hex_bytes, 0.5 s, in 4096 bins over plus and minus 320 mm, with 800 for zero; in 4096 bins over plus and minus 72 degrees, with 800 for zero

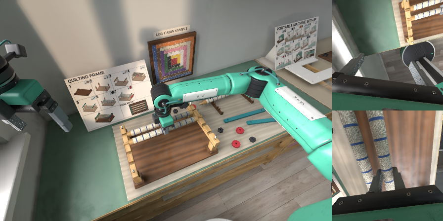R -35 584 406, 1 100 -1, 37 -1 -93, 24. L -309 283 218, 0 100 0, 100 0 -6, 110. Base. Camera 709, -4 75 67, 100 5 0

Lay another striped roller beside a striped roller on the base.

80480282A800800800FFB800800800800800800000800800800
